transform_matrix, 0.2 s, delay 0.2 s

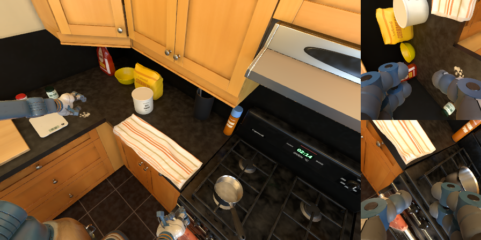R 465 -202 1077, 77 28 -57, 61 -59 53, 24, tips 0 -24 116, 15 23 118, -15 23 118. L 464 496 1232, 75 32 -58, -59 -9 -80, 28, tips 0 26 116, 15 -25 117, -15 -24 118. Camera 296 -293 1870, 53 41 -74, 67 -74 8
right matrix: 0.193 0.607 0.771 0.465 0.754 -0.595 0.279 -0.202 0.628 0.527 -0.572 1.077; gripper: 0.024; thumb: 0.000 -0.024 0.116; index: 0.015 0.023 0.118; middle: -0.015 0.023 0.118
left matrix: 0.309 -0.589 0.747 0.464 -0.944 -0.092 0.318 0.496 -0.118 -0.803 -0.584 1.232; gripper: 0.028; thumb: 0.000 0.026 0.116; index: 0.015 -0.025 0.117; middle: -0.015 -0.024 0.118

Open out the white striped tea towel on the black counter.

right matrix: 0.193 0.608 0.770 0.465 0.754 -0.594 0.280 -0.202 0.628 0.527 -0.573 1.076; index: 0.014 0.023 0.117
left matrix: 0.257 -0.606 0.753 0.499 -0.955 -0.038 0.296 0.479 -0.151 -0.795 -0.588 1.220; gripper: 0.029
